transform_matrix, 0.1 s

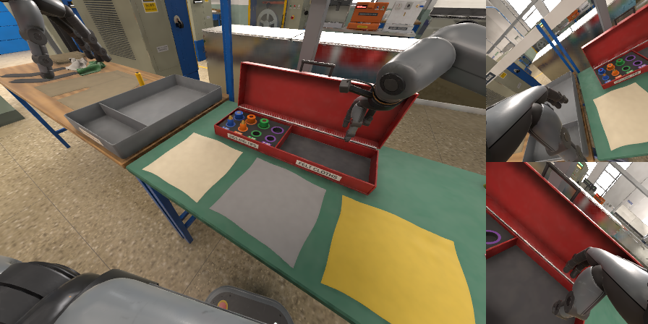R 611 -191 131, 1 1 -100, 98 -21 0, 57, tips 17 10 124, 27 84 125, 6 84 125, -13 40 67. L 412 445 322, 0 0 -100, -100 0 0, 96, tips 17 13 122, 29 -106 123, 6 -107 125, -18 -107 121. Base. Head 14 46. Camera 128 20 417, 68 17 -72, 25 -97 0
right matrix: 0.214 0.977 0.006 0.611 0.977 -0.214 0.008 -0.191 0.009 0.005 -1.000 0.131; gripper: 0.057; thumb: 0.017 0.010 0.124; index: 0.027 0.084 0.125; middle: 0.006 0.084 0.125; ring: -0.013 0.040 0.067
left matrix: -0.001 -1.000 -0.001 0.412 -1.000 0.001 -0.001 0.445 0.001 0.001 -1.000 0.322; gripper: 0.096; thumb: 0.017 0.013 0.122; index: 0.029 -0.106 0.123; middle: 0.006 -0.107 0.125; ring: -0.018 -0.107 0.121
base: 0.000 0.000 0.000
head: 0.249 0.798

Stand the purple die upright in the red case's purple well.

right matrix: 0.316 0.949 -0.001 0.596 0.949 -0.316 0.005 -0.246 0.005 -0.003 -1.000 0.132; gripper: 0.058; index: 0.027 0.083 0.125
left matrix: 0.000 -1.000 0.000 0.412 -1.000 0.000 0.000 0.445 0.000 0.000 -1.000 0.322
